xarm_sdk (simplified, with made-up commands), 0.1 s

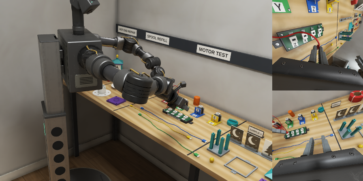R 508 -406 995, 74 20 -64, 26 -97 0, 26. L 585 -144 899, 19 -67 -72, -14 -74 66, 8. Base. Camera -230 -1497 1615, 36 85 -38, 93 -38 3
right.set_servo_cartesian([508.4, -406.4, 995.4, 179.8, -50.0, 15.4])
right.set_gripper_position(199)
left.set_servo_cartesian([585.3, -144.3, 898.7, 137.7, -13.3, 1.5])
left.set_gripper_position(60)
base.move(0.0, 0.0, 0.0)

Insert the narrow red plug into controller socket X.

right.set_servo_cartesian([508.4, -406.3, 995.5, 179.8, -50.0, 15.4])
left.set_servo_cartesian([590.0, -128.8, 900.7, 142.5, -22.3, -10.0])
left.set_gripper_position(0)
